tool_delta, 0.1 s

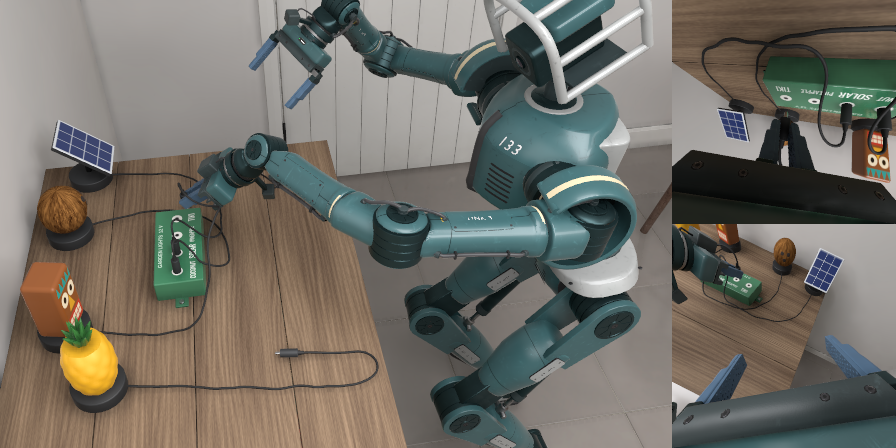R -134 801 1279, -67 68 -29, -64 -34 69, 110. L -286 900 1034, -77 63 14, -15 3 -99, 13. Base. Camera 1847, 0 68 73, 100 1 0

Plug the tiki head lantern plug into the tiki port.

R500500500500500500500 L498497529501499506487 B500500500
